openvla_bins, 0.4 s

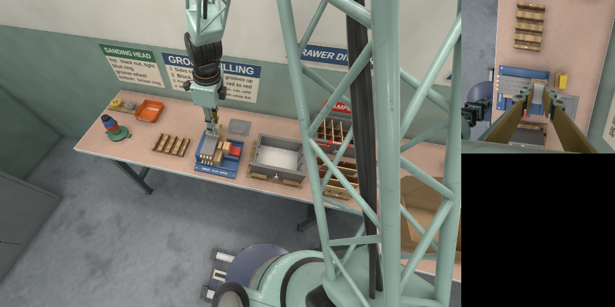R -76 -118 811, 0 54 84, 24 -82 52, 24. Camera 761, 0 -53 -85

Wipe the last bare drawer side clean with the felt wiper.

113 180 95 127 129 127 17
